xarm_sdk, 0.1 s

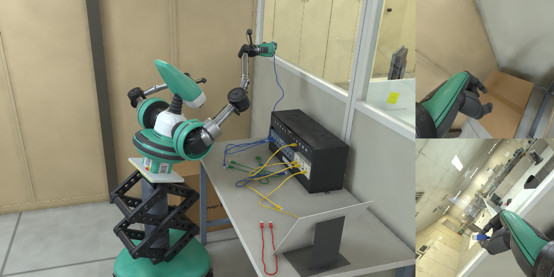R 750 2 1368, 83 55 -1, 55 -83 2, 1, tips 10 35 124, 17 57 126, 6 45 63, -10 43 56, -22 42 51. L 490 345 961, 14 -17 -98, -76 -65 0, 14, tips 15 -27 124, 15 -68 126, 6 -43 74, -10 -40 66, -21 -39 59. Base. Camera -783 -1624 1776, 51 76 -41, 83 -56 0
right.set_servo_cartesian([750.4, 2.3, 1368.0, 115.6, -88.9, 98.0])
right.set_gripper_position(10)
right.move_thumb(10.0, 35.0, 123.7)
right.move_index(16.7, 57.2, 126.1)
right.move_middle(6.3, 45.0, 62.8)
right.move_ring(-9.7, 43.1, 55.8)
right.move_little(-22.0, 41.6, 50.9)
left.set_servo_cartesian([490.3, 344.9, 961.3, 179.8, -12.7, -49.7])
left.set_gripper_position(122)
left.move_thumb(15.1, -26.6, 124.0)
left.move_index(15.1, -67.6, 125.6)
left.move_middle(6.5, -43.1, 74.3)
left.move_ring(-10.1, -39.9, 65.8)
left.move_little(-21.5, -38.5, 59.4)
base.move(0.0, 0.0, 0.0)

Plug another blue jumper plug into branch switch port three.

right.set_servo_cartesian([753.7, 0.3, 1363.6, 113.6, -88.9, 99.4])
right.set_gripper_position(0)
right.move_thumb(15.1, 46.7, 120.2)
right.move_index(17.8, 46.0, 121.9)
right.move_middle(6.3, 45.1, 62.8)
right.move_ring(-9.9, 42.6, 56.1)
right.move_little(-21.5, 41.2, 51.7)
left.set_servo_cartesian([490.0, 345.0, 961.6, 179.8, -12.7, -49.7])
left.set_gripper_position(123)
left.move_thumb(15.2, -26.4, 124.1)
left.move_index(15.0, -67.9, 125.5)
left.move_middle(6.4, -43.2, 74.5)
left.move_ring(-10.1, -39.9, 65.5)
left.move_little(-21.2, -38.5, 59.4)
